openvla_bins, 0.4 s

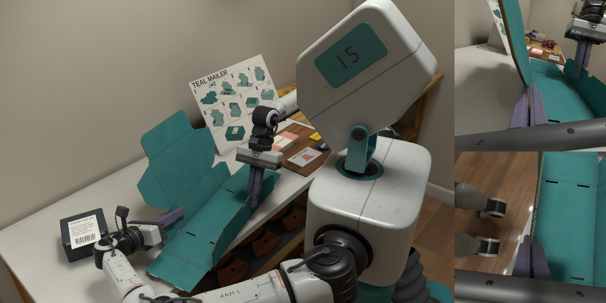R 74 153 1171, -13 97 22, -86 -22 45, 3. L -142 177 1145, 57 -27 78, 79 -8 -61, 2. Base. Camera 1606, -5 -85 -52

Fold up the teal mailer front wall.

112 131 142 128 128 128 1 121 136 137 157 101 168 0 128 128 128
